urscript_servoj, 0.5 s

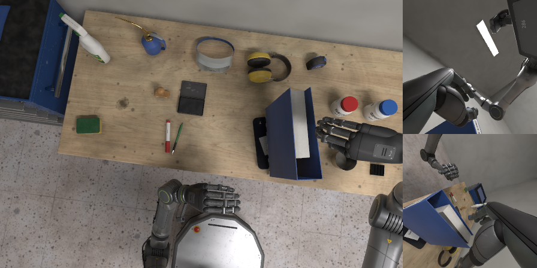R joints 74 30 88 76 -111 -55, 711 -175 428, 49 9 -87, -17 99 0, 114, tips 17 -13 147, 25 121 149, 5 125 150, -15 125 145, -33 123 122. L joints 11 9 117 127 -60 -65, 463 74 252, 7 -100 0, 3 0 -100, 24, tips 18 -35 148, 25 -76 150, 5 -77 149, -15 -77 145, -33 -79 130. Torso joints 756. Camera 569 208 1170, 12 0 -99, 13 -99 1
servoj([1.2905, 0.5316, 1.5280, 1.3295, -1.9339, -0.9570]) # right
rq_move(0) # right
set_thumb([0.017, -0.013, 0.147]) # right
set_index([0.025, 0.121, 0.149]) # right
set_middle([0.005, 0.125, 0.150]) # right
set_ring([-0.015, 0.125, 0.145]) # right
set_little([-0.033, 0.123, 0.122]) # right
servoj([0.1960, 0.1567, 2.0505, 2.2202, -1.0536, -1.1424]) # left
rq_move(202) # left
set_thumb([0.018, -0.035, 0.148]) # left
set_index([0.025, -0.076, 0.150]) # left
set_middle([0.005, -0.077, 0.149]) # left
set_ring([-0.015, -0.077, 0.145]) # left
set_little([-0.033, -0.079, 0.130]) # left
set_torso([0.756])

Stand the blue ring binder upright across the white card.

servoj([1.3218, 0.5743, 1.4666, 1.3539, -1.9448, -0.9959]) # right
set_index([0.025, 0.124, 0.148]) # right
rq_move(203) # left
set_index([0.025, -0.077, 0.150]) # left
